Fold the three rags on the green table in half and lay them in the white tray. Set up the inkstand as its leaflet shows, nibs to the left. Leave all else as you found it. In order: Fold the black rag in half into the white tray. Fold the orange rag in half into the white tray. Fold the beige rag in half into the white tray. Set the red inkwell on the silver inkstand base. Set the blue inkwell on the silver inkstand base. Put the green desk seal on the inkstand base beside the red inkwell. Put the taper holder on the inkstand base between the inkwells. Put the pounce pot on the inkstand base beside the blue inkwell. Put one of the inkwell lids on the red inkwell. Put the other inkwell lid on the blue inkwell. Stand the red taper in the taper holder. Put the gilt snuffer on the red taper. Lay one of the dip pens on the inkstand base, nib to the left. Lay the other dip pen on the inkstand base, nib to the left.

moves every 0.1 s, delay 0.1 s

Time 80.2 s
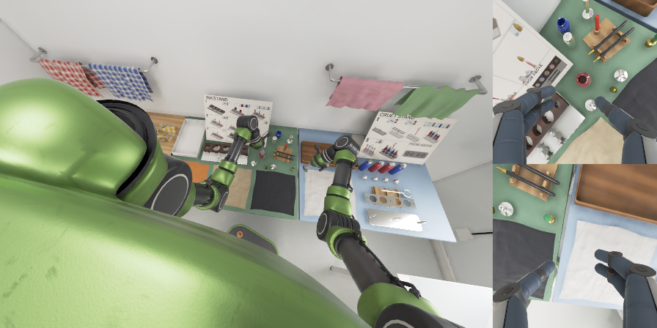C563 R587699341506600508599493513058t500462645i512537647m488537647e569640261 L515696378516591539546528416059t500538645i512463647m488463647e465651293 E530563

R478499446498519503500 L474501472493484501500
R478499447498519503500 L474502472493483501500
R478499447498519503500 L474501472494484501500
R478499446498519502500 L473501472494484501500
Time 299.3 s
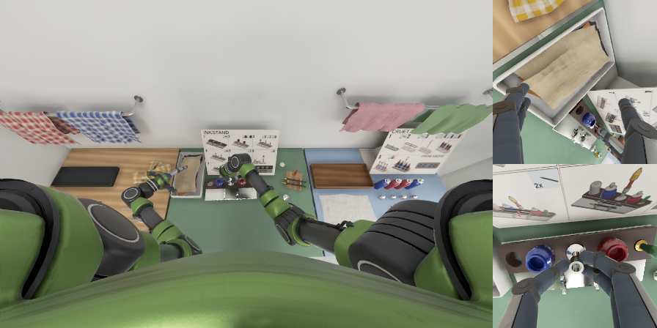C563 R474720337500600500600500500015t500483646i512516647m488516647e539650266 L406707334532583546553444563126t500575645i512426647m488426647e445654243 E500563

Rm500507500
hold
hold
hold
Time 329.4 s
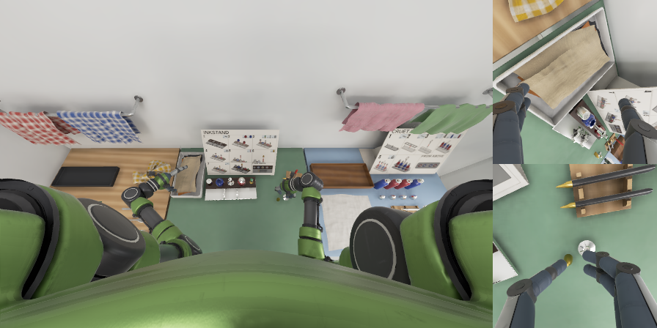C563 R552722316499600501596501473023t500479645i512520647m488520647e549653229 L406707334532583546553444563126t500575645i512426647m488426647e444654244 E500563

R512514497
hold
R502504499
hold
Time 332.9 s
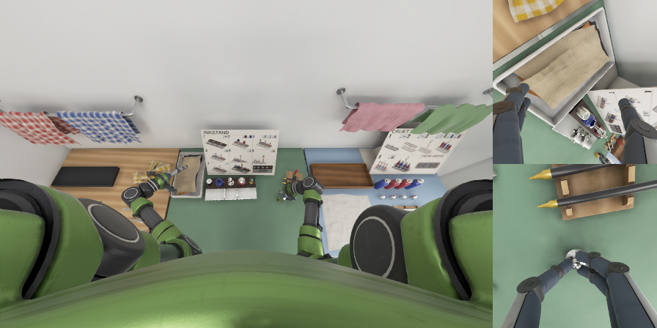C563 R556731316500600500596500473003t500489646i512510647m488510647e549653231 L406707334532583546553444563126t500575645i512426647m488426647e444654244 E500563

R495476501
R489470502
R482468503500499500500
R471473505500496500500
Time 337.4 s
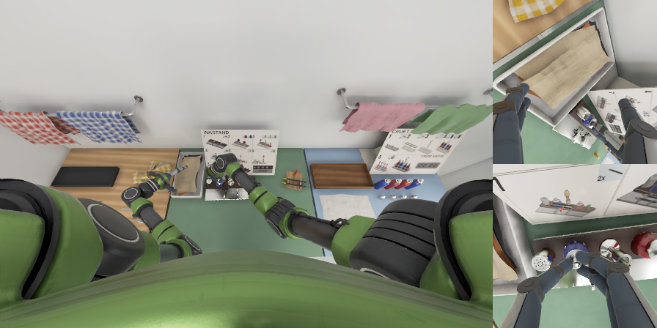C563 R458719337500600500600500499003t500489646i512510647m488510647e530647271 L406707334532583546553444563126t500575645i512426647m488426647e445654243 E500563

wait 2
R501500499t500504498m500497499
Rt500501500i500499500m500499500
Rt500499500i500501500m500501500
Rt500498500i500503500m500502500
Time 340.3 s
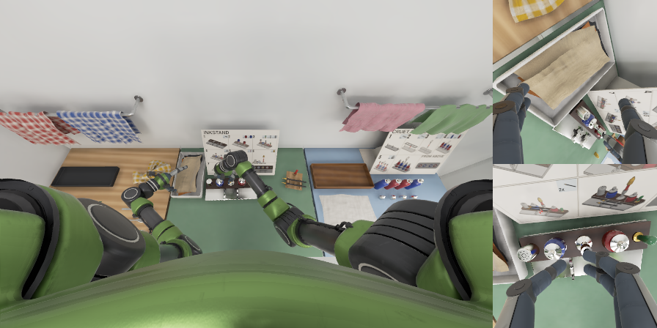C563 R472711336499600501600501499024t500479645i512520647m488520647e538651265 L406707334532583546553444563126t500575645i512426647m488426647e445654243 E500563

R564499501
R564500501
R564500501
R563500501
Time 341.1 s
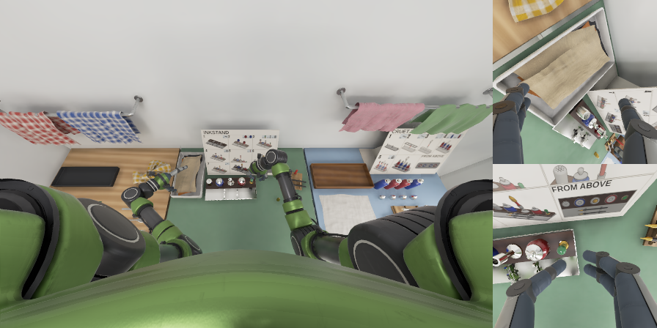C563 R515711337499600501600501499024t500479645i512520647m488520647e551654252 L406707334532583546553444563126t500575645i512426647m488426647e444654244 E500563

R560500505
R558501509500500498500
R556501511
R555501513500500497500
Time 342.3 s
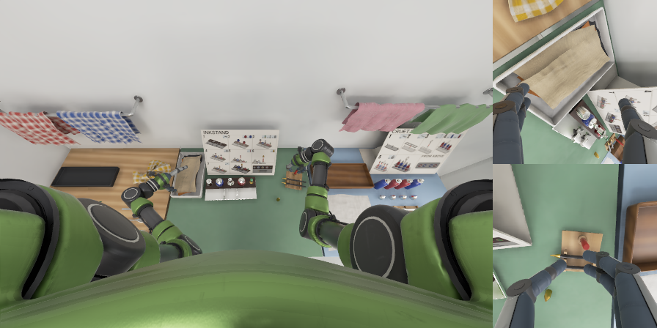C563 R569713349503600500600497499024t500479645i512520647m488520647e559651265 L406707334532583546553444563126t500575645i512426647m488426647e444654243 E500563

R509511506
R502508501
hold
hold
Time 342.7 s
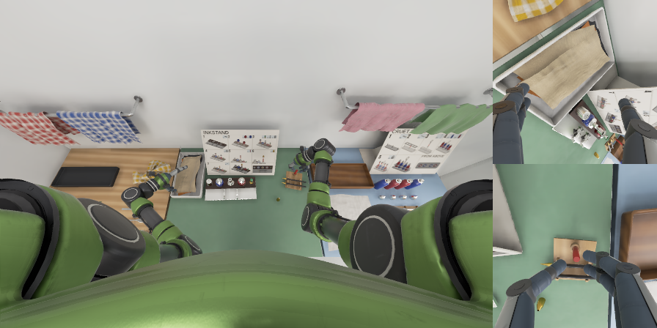C563 R573717352504600500600496499024t500479645i512520647m488520647e561650270 L406707334532583546553444563126t500575645i512426647m488426647e444654243 E500563

hold
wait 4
R499499499
hold
hold
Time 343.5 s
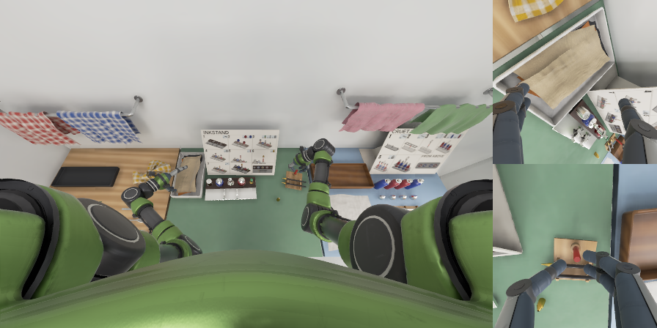C563 R572717352504600501600496499024t500479645i512520647m488520647e561650270 L406707334532583546553444563126t500575645i512426647m488426647e444654243 E500563

hold
R501502500
R502505500
R502510500
R502513500
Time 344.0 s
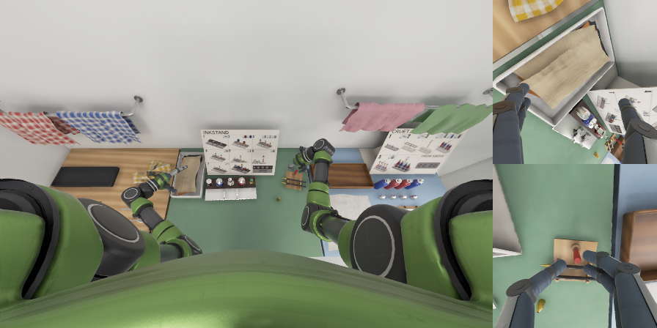C563 R573718352504600500600496499024t500479645i512520647m488520647e561650270 L406707334532583546553444563126t500575645i512426647m488426647e444654243 E500563

R501515500
R501515499
R500513499
R500509499
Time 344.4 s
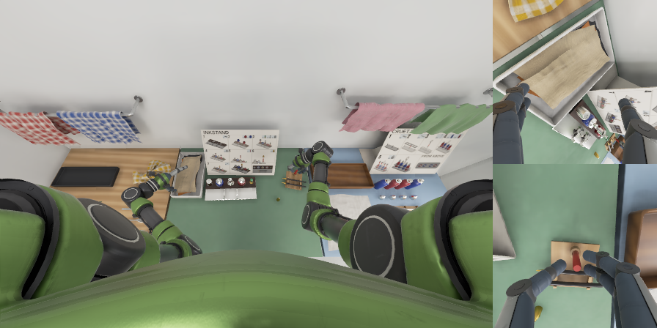C563 R573723352504600500600496499024t500479645i512520647m488520647e562650271 L406707334532583546553444563126t500575645i512426647m488426647e444654243 E500563

R500505499
hold
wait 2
Rt500504500i500495500m500495500
Rt500505500i500494499m500494499
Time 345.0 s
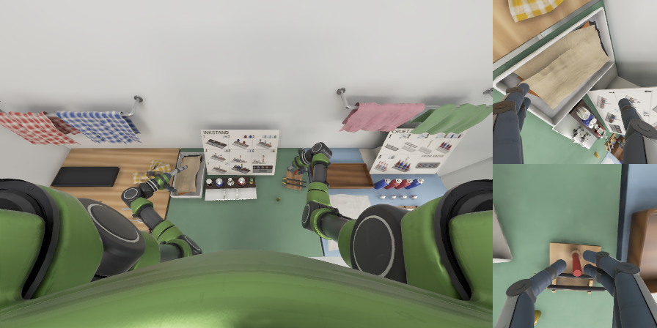C563 R573725352504600501600496499024t500479645i512520647m488520647e562649272 L406707334532583546553444563126t500575645i512426647m488426647e444654243 E500563

Ri500494499
Rt500505500i500494500m500495500
Rt500505500m500496500
Rt500505500i500495500m500496500
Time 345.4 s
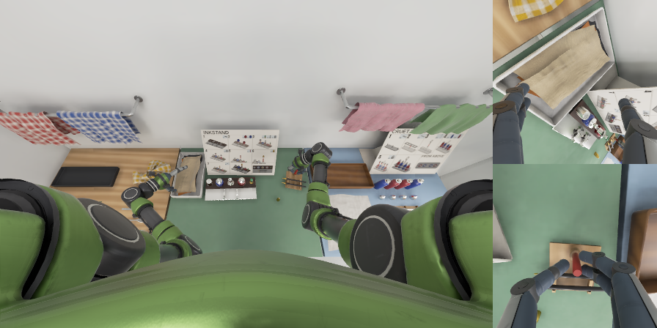C563 R573725352504600501600496499013t500484645i512514646m488514646e562650272 L406707334532583546553444563126t500575645i512426647m488426647e444654243 E500563

Rt500505500i500494500m500495500
Rt500505500i500494500m500495500
Rt500501500i500499500m500495500
Rt500501500i500498499m500499500
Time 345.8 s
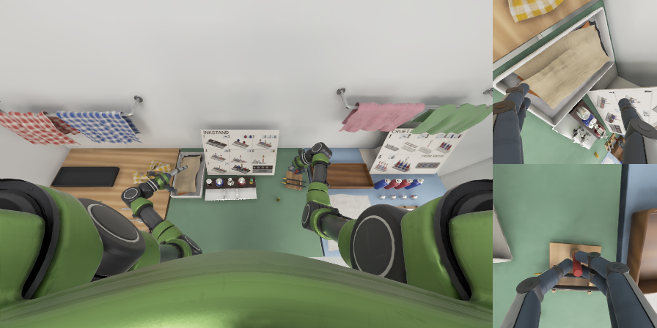C563 R573725352504600501600496499002t500489646i512509647m488509647e562650272 L406707334532583546553444563126t500575645i512426647m488426647e444654243 E500563

Rt500504498i500496498m500498499
hold
hold
Rm500498499
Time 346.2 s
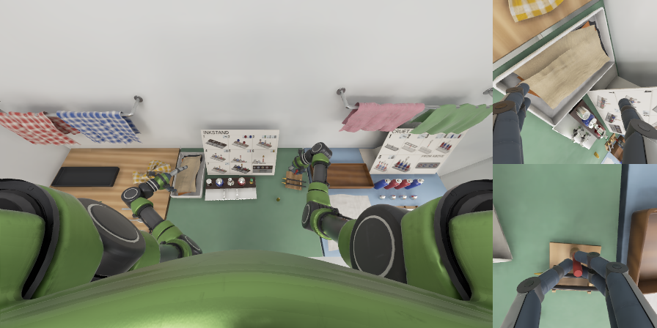C563 R573725352504600501600496499001t500490645i512508647m488508647e562650272 L406707334532583546553444563126t500575645i512426647m488426647e444654243 E500563

hold
hold
R500497499
R500494499
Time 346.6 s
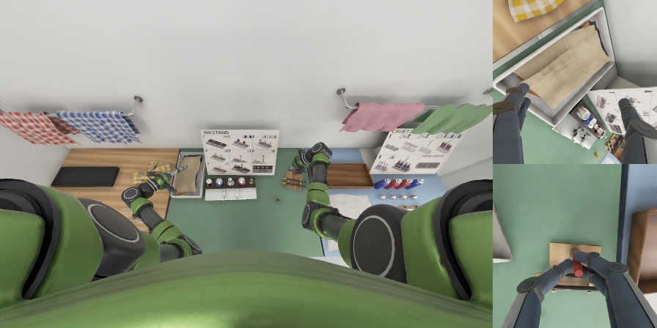C563 R573725352504600501600496499001t500490645i512508647m488508647e562650272 L406707334532583546553444563126t500575645i512426647m488426647e444654243 E500563

R500489499
R500486499
R500483499
R499483499
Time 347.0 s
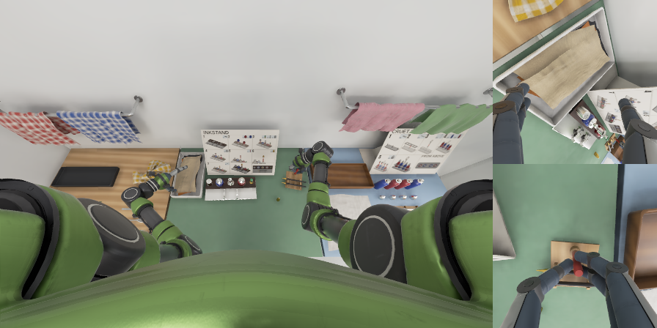C563 R573722352504600501600496499001t500490645i512508647m488508647e562650271 L406707334532583546553444563126t500575645i512426647m488426647e444654243 E500563

R494482497
R488482494
R479482489
R472482486
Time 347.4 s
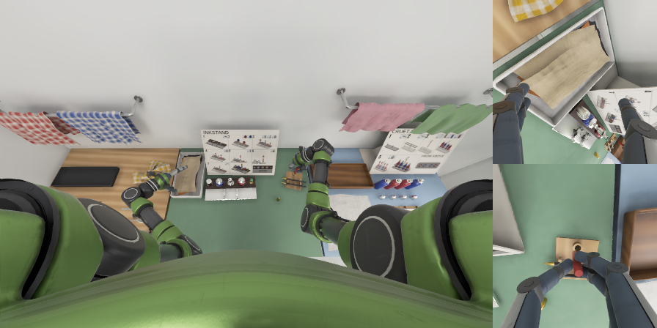C563 R570716351504600501600496499001t500490645i512508647m488508647e561650269 L406707334532583546553444563126t500575645i512426647m488426647e444654243 E500563

R464483484
R458485484
R452488484500500499500
R449489486
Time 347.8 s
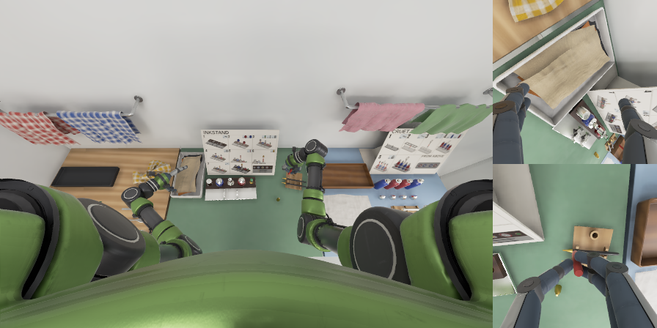C563 R558710346504600501600496499001t500490645i512508647m488508647e557652262 L406707334532583546553444563126t500575645i512426647m488426647e444654243 E500563

R448490486
R448491485500500500500
R448491485
R448491485500500499500
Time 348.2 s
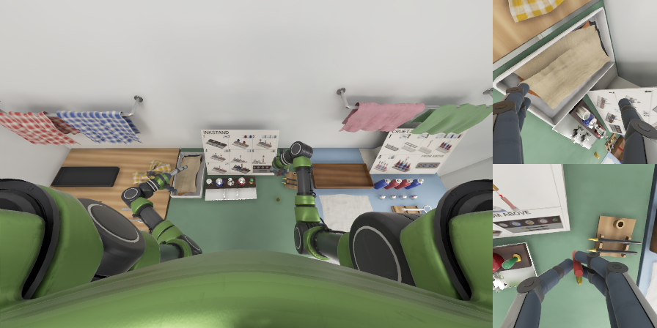C563 R540707342506600501600494499001t500490645i512508647m488508647e553653256 L406707334532583546553444563126t500575645i512426647m488426647e444654243 E500563

R448492488t500504499i500495499m500497499
R447494492
R446496495
R446496497t500505498i500496498
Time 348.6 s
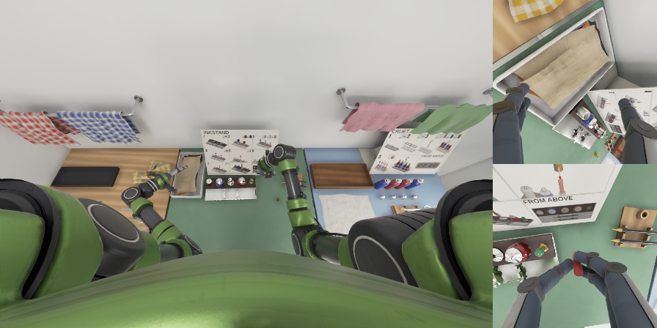C563 R522705339507600501600493499001t500490646i512507647m488508647e551654253 L406707334532583546553444563126t500575645i512426647m488426647e444654244 E500563

R446497497i500496498
R446497497
R446497497
R446497496
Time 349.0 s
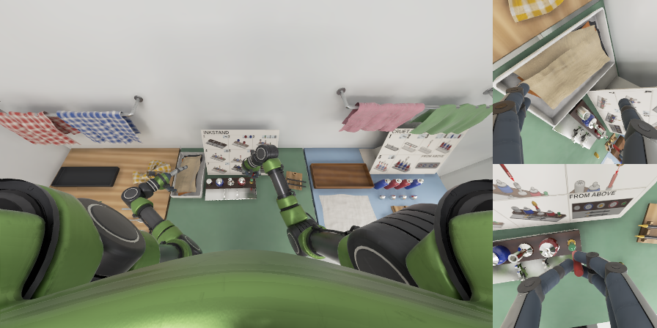C563 R503704338507600500600493499000t500491645i512507647m488508647e549653256 L406707334532583546553444563126t500575645i512426647m488426647e444654243 E500563

R446497496
R447497496
R453499498500500501500
R461501499
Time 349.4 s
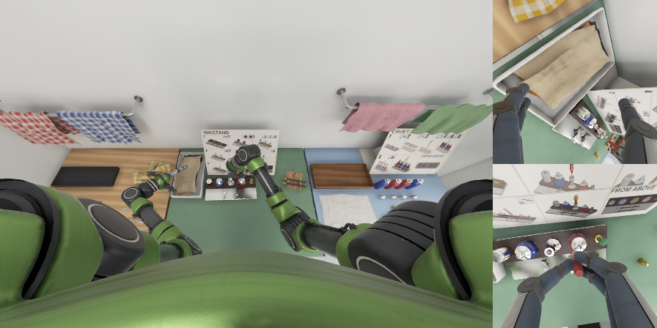C563 R485703337507600500600493499000t500491645i512507647m488508647e543652261 L406707334532583546553444563126t500575645i512426647m488426647e445654243 E500563

R471504500
R478505501
R488507500
R495506500
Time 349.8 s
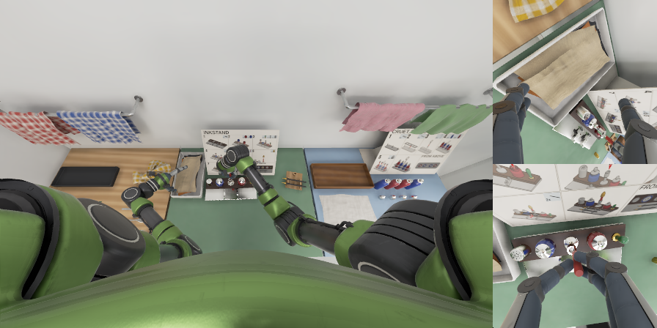C563 R474704337507600500600493499000t500491645i512507647m488508647e538650266 L406707334532583546553444563126t500575645i512426647m488426647e445654243 E500563

R500505499
hold
hold
hold
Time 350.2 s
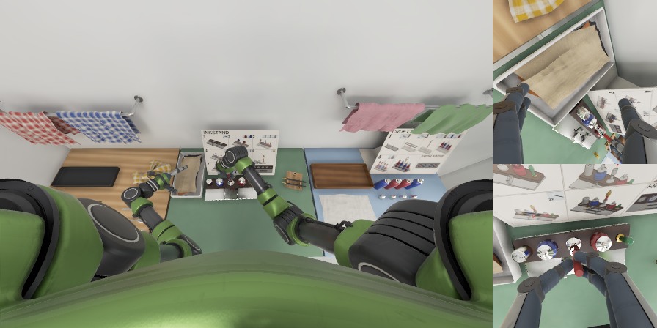C563 R474706337506600500600494499000t500491645i512507647m488508647e537650266 L406707334532583546553444563126t500575645i512426647m488426647e445654243 E500563

hold
hold
hold
R502499499
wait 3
R501500499
R501501499
R500503499
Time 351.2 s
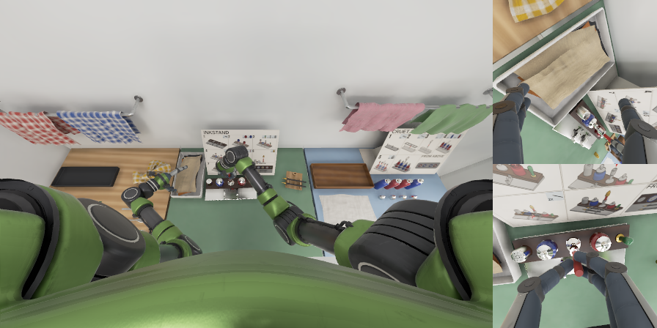C563 R474706337506600500600494499000t500491645i512507647m488508647e538650266 L406707334532583546553444563126t500575645i512426647m488426647e445654243 E500563

R500504499
R500505499
R501506499
R501506499
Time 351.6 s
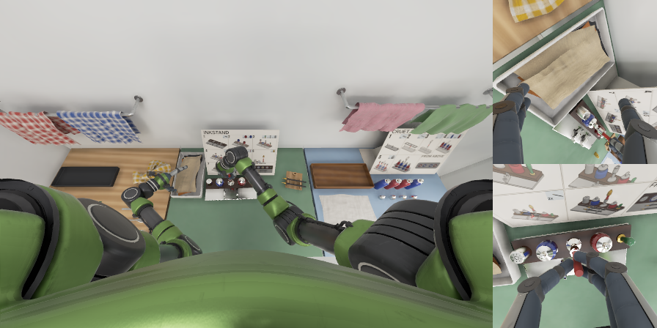C563 R474708337506600500600494499000t500491645i512507647m488508647e537650266 L406707334532583546553444563126t500575645i512426647m488426647e445654243 E500563

R501506499
R501506499
R501505499
R501504499
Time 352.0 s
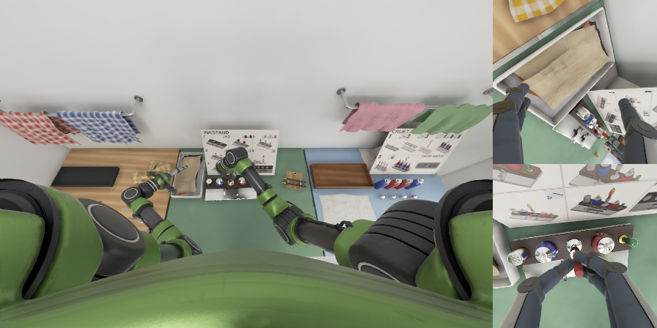C563 R474709338506600500600494499000t500491645i512507647m488508647e537650267 L406707334532583546553444563126t500575645i512426647m488426647e445654244 E500563

hold
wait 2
Rt500505498i500495498m500496498
Rt500509496i500492497m500492497
Rt500514493i500488494m500489495
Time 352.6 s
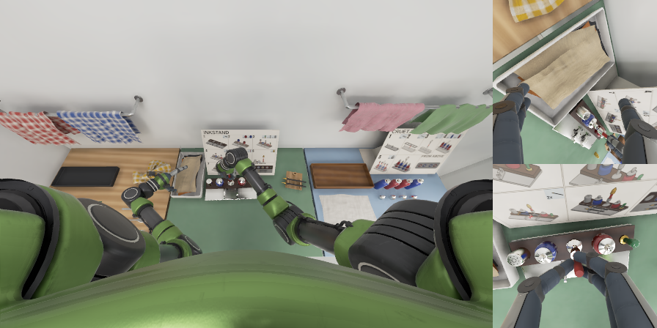C563 R473710338506600500600494499000t500491645i512507647m488508646e537650267 L406707334532583546553444563126t500575645i512426647m488426647e445654244 E500563

hold
hold
Rt500506498i500495498m500495498
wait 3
R501501499
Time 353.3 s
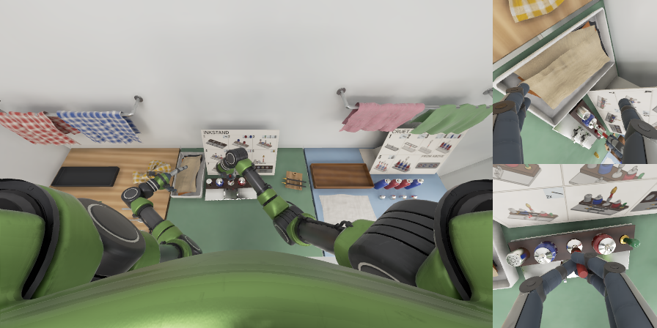C563 R474710338506600500600494499000t500495643i512503645m488506645e537650266 L406707334532583546553444563126t500575645i512426647m488426647e445654243 E500563

hold
R502502499t500508496i500494497m500493497
Rt500509496i500493497m500492497
R502503499t500510495i500491496m500491496
hold
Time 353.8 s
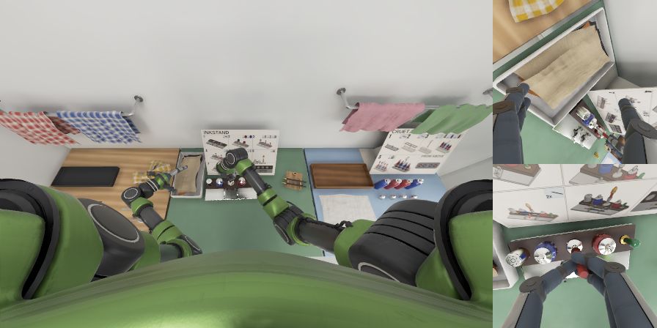C563 R474711338506600500600494499000t500495643i512503645m488506645e537650267 L406707334532583546553444563126t500575645i512426647m488426647e445654244 E500563

R501503499
R501503499
R502503498
R502503498
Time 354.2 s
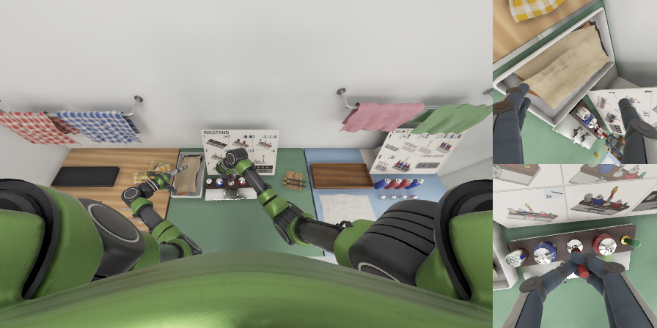C563 R474711338506600500600494499000t500496643i512502645m488505645e537650267 L406707334532583546553444563126t500575645i512426647m488426647e445654244 E500563

R502503498
hold
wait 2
R500502499
R499501499
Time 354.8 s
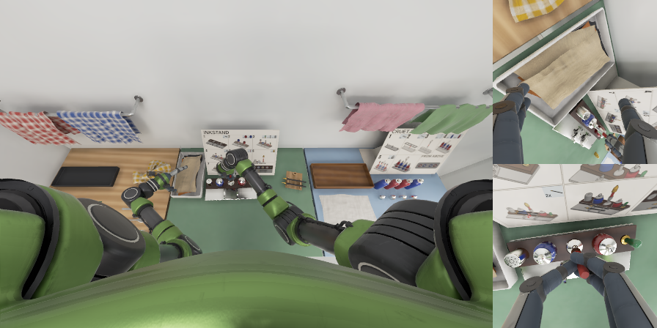C563 R474711338506600500600494499000t500496643i512502645m488504645e538650266 L406707334532583546553444563126t500575645i512426647m488426647e445654244 E500563

R498501499
R498500499
R498500499
hold
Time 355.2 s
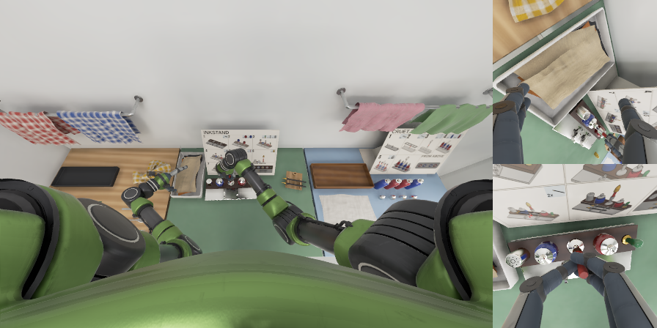C563 R473711337506600500600494499000t500496643i512502645m488504645e537650267 L406707334532583546553444563126t500575645i512426647m488426647e445654243 E500563

Rt500507497i500494498m500494498
Rt500508496i500493497m500493497
Rt500509496
Rt500491503i500500501m500506501
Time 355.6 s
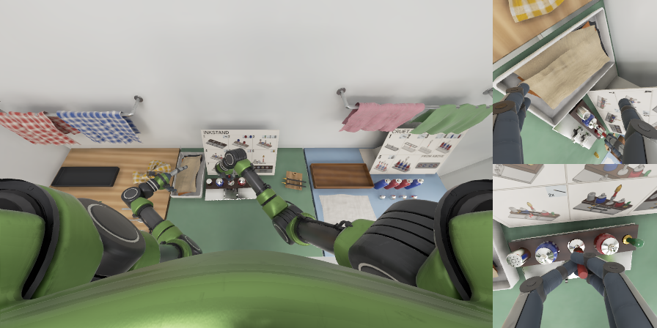C563 R472711337506600500600494499000t500496643i512502645m488504645e537650267 L406707334532583546553444563126t500575645i512426647m488426647e445654243 E500563

Rt500492501i500500501m500505500
Rt500494499i500500499
Rt500493500i500499499m500505499
Rt500490501
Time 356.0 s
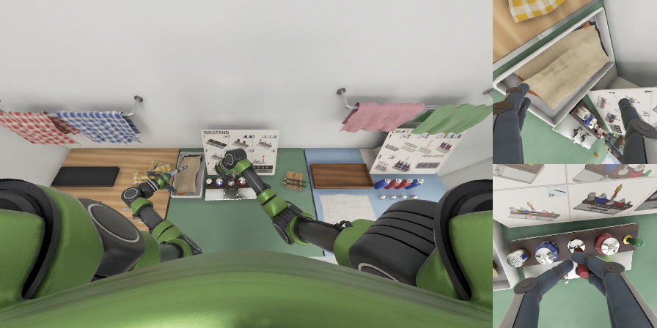C563 R472711337506600500600494499000t500489643i512503645m488508645e537650267 L406707334532583546553444563126t500575645i512426647m488426647e445654243 E500563

Rt500489502m500505499
Rm500506500
hold
hold
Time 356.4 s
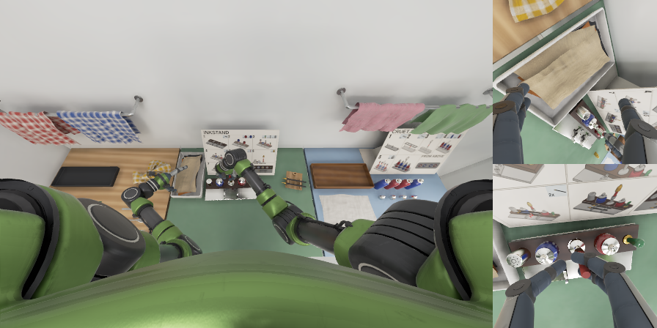C563 R472712337506600500600494499012t500478645i512503645m488512644e537650267 L406707334532583546553444563126t500575645i512426647m488426647e445654243 E500563

hold
R500500499m500518504
R499500500m500520505
R498500500m500521504
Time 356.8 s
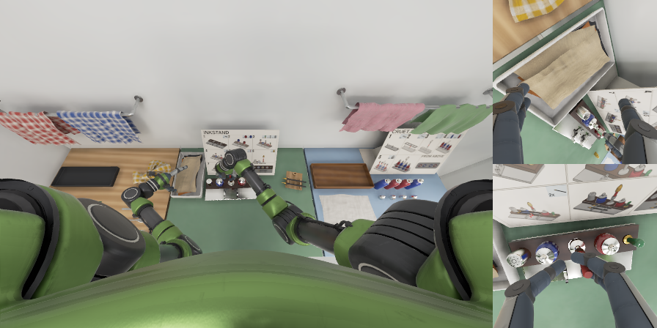C563 R472712337506600500600494499017t500477645i512502645m488520646e537650267 L406707334532583546553444563126t500575645i512426647m488426647e445654243 E500563

R497499500m500515501
Rm500502499
Rm500495498
hold
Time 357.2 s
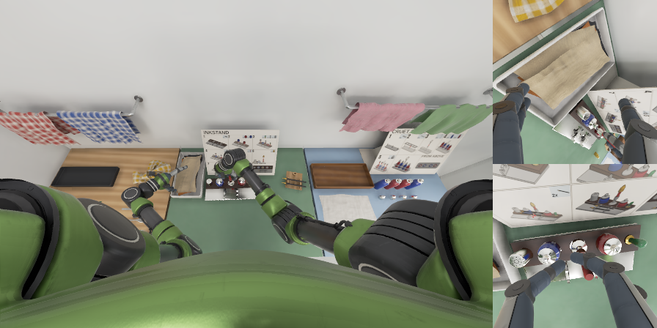C563 R471712338506600500600494499024t500477645i512502645m488535648e536650267 L406707334532583546553444563126t500575645i512426647m488426647e445654243 E500563

hold
hold
Rm500499500
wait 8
R501499500
R501499501
R501498502
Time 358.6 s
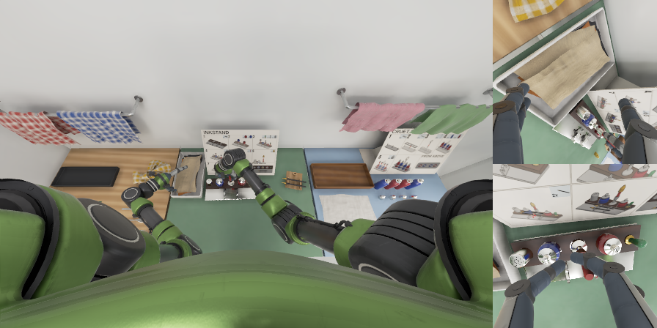C563 R471712338506600500600494499021t500477645i512502645m488530647e536650267 L406707334532583546553444563126t500575645i512426647m488426647e445654243 E500563

R501494502
R501488501
R501483500
R501481499
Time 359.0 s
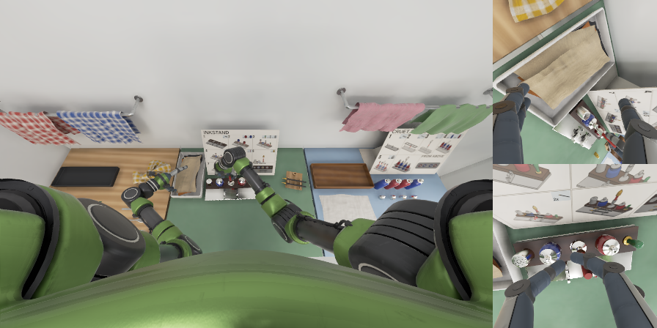C563 R471709339506600500600494499021t500477645i512502645m488530647e536649268 L406707334532583546553444563126t500575645i512426647m488426647e445654243 E500563

R501481498
R501481499
R501483499
R501487499
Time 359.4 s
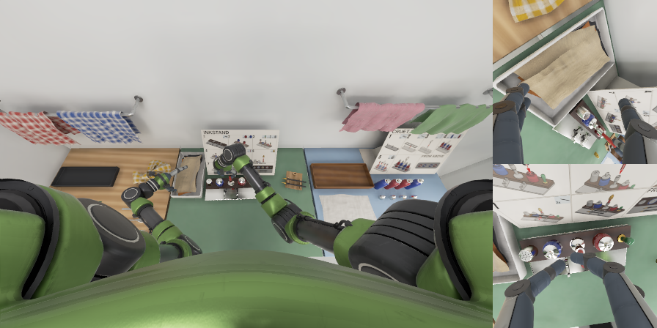C563 R471703339506600500600494499021t500477645i512502645m488530647e536649268 L406707334532583546553444563126t500575645i512426647m488426647e445654243 E500563

R501492499
R501496499
hold
hold
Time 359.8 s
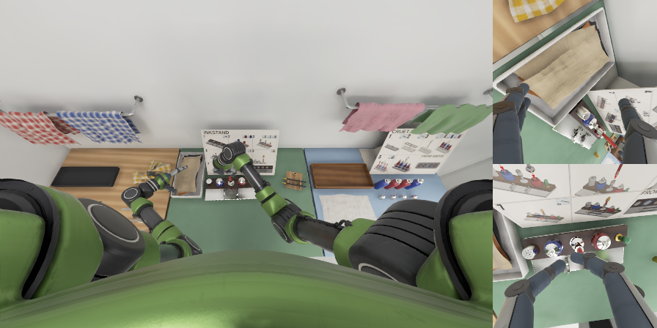C563 R471700339506600500600494499021t500477645i512502645m488530647e536649268 L406707334532583546553444563126t500575645i512426647m488426647e445654243 E500563

hold
R503500496
R505501493
R509502489
R510502487
R510503488
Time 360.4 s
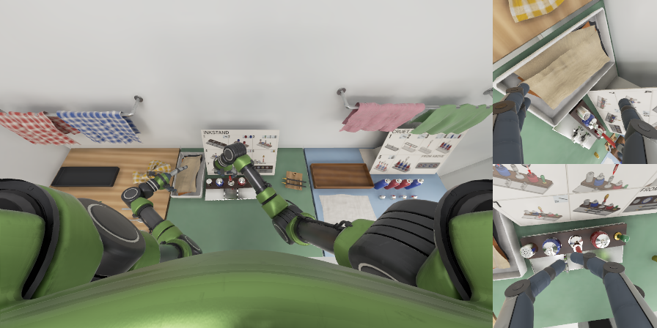C563 R472701337506600500600494499021t500477645i512502645m488530647e537650266 L406707334532583546553444563126t500575645i512426647m488426647e445654243 E500563

R507504491
R504505495
R502505497
R501504499
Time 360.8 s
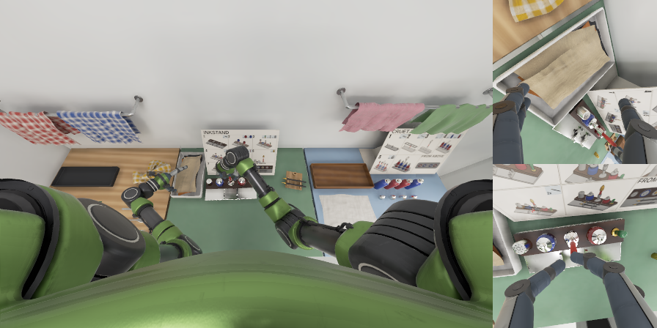C563 R475702334506600500600494499021t500477645i512502645m488530647e539651263 L406707334532583546553444563126t500575645i512426647m488426647e445654244 E500563

R501503499
R501504499
hold
hold
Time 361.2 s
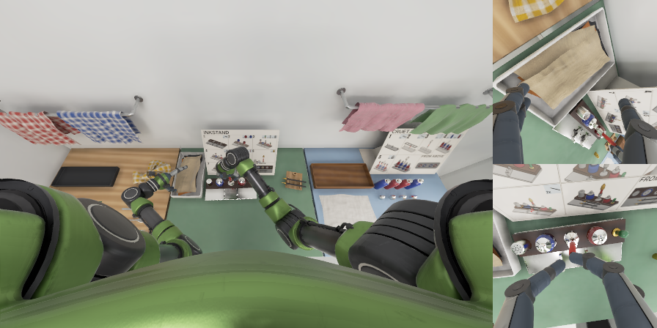C563 R475703334506600501600494499020t500477645i512500643m488530647e539651263 L406707334532583546553444563126t500575645i512426647m488426647e445654244 E500563

hold
R502502499
hold
R503502499
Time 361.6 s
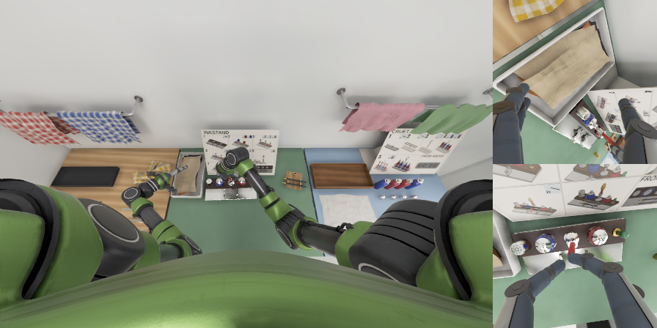C563 R475704334506600501600494499019t500477645i512499643m488530647e539651263 L406707334532583546553444563126t500575645i512426647m488426647e445654244 E500563

R504502498
hold
R503503498
R502504499
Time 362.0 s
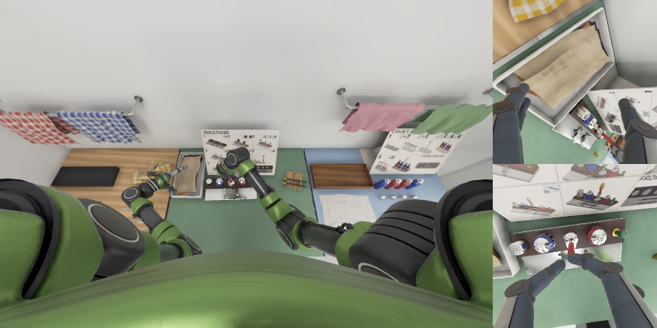C563 R475704334506600501600494499019t500477645i512499643m488530647e540651263 L406707334532583546553444563126t500575645i512426647m488426647e445654244 E500563

R502504499
R502504499
R502503499
R502503499
